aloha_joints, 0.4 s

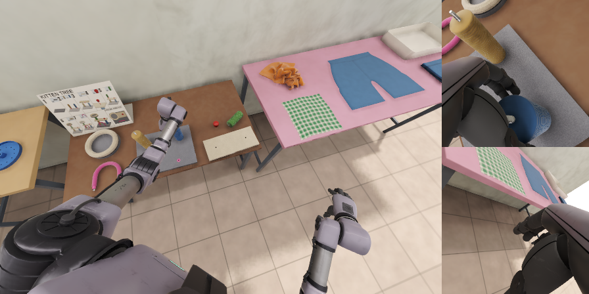R joints -8 20 112 5 -58 5, 469 -390 918, 16 -19 -97, 99 4 15, 96, tips 15 -12 123, 26 105 124, 5 106 125, -16 106 122, -40 102 103. L joints 24 21 63 3 -94 122, 493 510 845, 28 -22 -94, 60 -72 35, 70, tips 15 -4 124, 24 -89 125, 5 -90 125, -11 -40 66, -27 -37 59. Torso joints 540. Base. Head 28 67. Camera 212 28 1629, 35 19 -92, 47 -88 0
[0.413, 0.371, 1.108, 0.056, -1.644, 2.131, 0.73, 0.015, -0.004, 0.124, 0.024, -0.089, 0.125, 0.005, -0.090, 0.125, -0.011, -0.040, 0.066, -0.027, -0.037, 0.059, -0.138, 0.349, 1.952, 0.087, -1.012, 0.088, 1.00, 0.015, -0.012, 0.123, 0.026, 0.105, 0.124, 0.005, 0.106, 0.125, -0.016, 0.106, 0.122, -0.040, 0.102, 0.103, 0.540, 0.000, 0.000, 0.000, 0.490, 1.163]

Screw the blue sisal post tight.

[0.515, 0.351, 0.969, 0.098, -1.743, 2.621, 0.73, 0.015, -0.004, 0.124, 0.024, -0.089, 0.125, 0.005, -0.090, 0.125, -0.011, -0.040, 0.066, -0.027, -0.037, 0.059, -0.139, 0.350, 1.953, 0.088, -1.012, 0.088, 1.00, 0.015, -0.012, 0.123, 0.026, 0.105, 0.124, 0.005, 0.106, 0.125, -0.016, 0.106, 0.122, -0.040, 0.102, 0.103, 0.540, 0.000, 0.000, 0.000, 0.490, 1.163]
